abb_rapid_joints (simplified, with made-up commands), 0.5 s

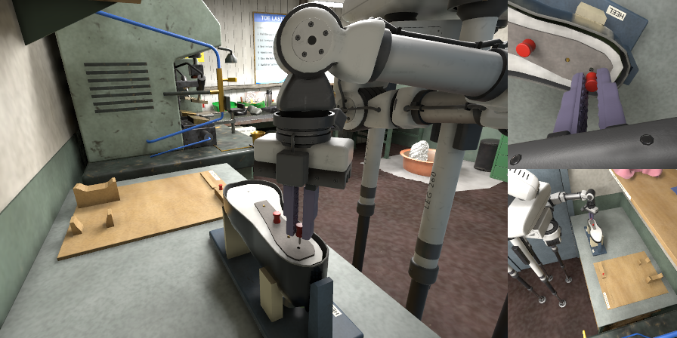R joints -117 95 75 119 -102 -101 -63, 460 350 172, 0 0 -100, -87 50 0, 11. Torso joints 660. Base. Camera 527 656 366, -3 -94 -34, -100 4 -3
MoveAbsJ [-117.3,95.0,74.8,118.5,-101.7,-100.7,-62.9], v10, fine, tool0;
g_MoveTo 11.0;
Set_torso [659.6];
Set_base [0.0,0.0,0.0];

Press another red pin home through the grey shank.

MoveAbsJ [-117.2,93.7,75.6,119.0,-100.2,-100.6,-63.1], v30, fine, tool0;
g_MoveTo 0.2;
Set_base [-0.1,0.0,0.0];
